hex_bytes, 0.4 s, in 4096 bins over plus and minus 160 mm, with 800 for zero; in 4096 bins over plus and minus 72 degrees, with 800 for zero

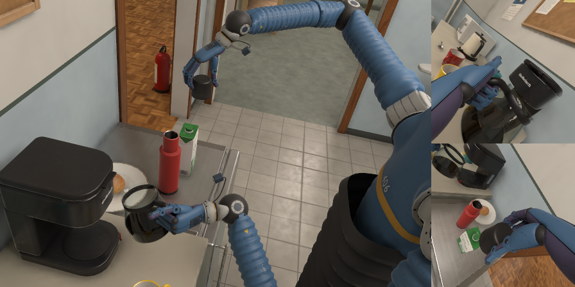R 39 631 1187, 0 100 0, -94 0 -34, 77, tips 14 -1 144, 22 91 143, 5 92 143, -11 86 139. L -90 755 710, -94 1 35, 35 2 94, 0, tips 60 -116 88, 22 -40 57, 5 -37 54, -12 -36 54. Camera 958, 7 60 80, 99 -12 0

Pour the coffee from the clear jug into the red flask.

80080B80480080080076E800800800800800800800800800800800800981A4D9206657D28B3FFF8008008008008008008008008007FC8087E4
